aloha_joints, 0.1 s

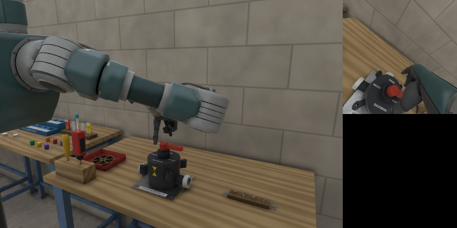R joints 57 54 -73 120 35 -75 68, 510 -144 207, -1 0 -100, 100 -2 -1, 71, tips 15 -12 123, 15 105 124, 6 43 77, -10 39 70, -22 39 63. Torso joints 841. Base. Camera -272 -641 538, 84 49 -24, 50 -86 -1
[0.993, 0.948, -1.272, 2.099, 0.610, -1.314, 1.189, 0.74, 0.015, -0.012, 0.123, 0.015, 0.105, 0.124, 0.006, 0.043, 0.077, -0.010, 0.039, 0.070, -0.022, 0.039, 0.063, 0.841, 0.000, 0.000, 0.000]

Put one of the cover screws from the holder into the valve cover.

[0.993, 0.948, -1.272, 2.099, 0.610, -1.314, 1.189, 0.74, 0.015, -0.012, 0.123, 0.015, 0.106, 0.124, 0.007, 0.043, 0.075, -0.010, 0.040, 0.066, -0.021, 0.039, 0.059, 0.841, 0.000, 0.000, 0.000]
